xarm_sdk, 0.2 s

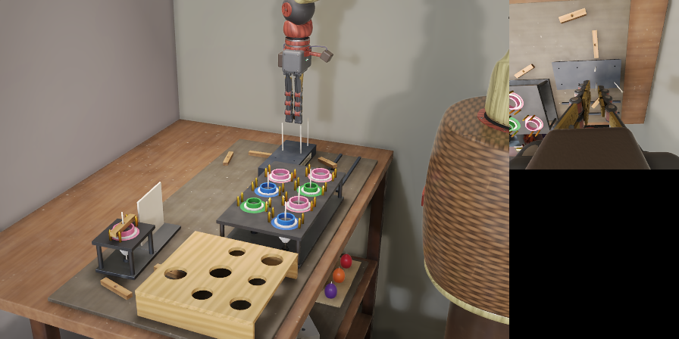R 588 -299 150, -1 1 -100, 0 -100 -1, 16. Base. Camera 89 1158 687, 36 -84 -41, -92 -39 0
arm.set_servo_cartesian([588.1, -299.1, 149.6, -179.5, 0.3, 0.2])
arm.set_gripper_position(103)
base.move(0.0, 0.0, 0.0)

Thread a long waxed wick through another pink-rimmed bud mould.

arm.set_servo_cartesian([583.3, -301.5, 141.7, -179.5, 0.3, 0.2])
